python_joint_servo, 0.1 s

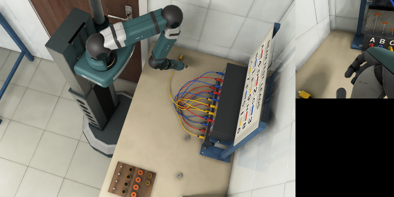R joints -45 71 126 -64 54, 338 332 919, -10 59 -80, 99 9 -7, 14, tips 17 26 106, 17 68 107, 6 44 74. Torso joints 877. Base. Camera 575 -499 2420, -18 33 -93, 88 47 -1
arm.servo_j([-0.790, 1.240, 2.198, -1.118, 0.941])
arm.gripper.move(0.014)
arm.move_thumb(0.017, 0.026, 0.106)
arm.move_index(0.017, 0.068, 0.107)
arm.move_middle(0.006, 0.044, 0.074)
torso.move(0.877)
base.move(0.000, 0.000, 0.000)

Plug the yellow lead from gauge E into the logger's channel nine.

arm.servo_j([-0.879, 1.353, 2.068, -1.141, 0.897])
arm.move_middle(0.006, 0.043, 0.073)
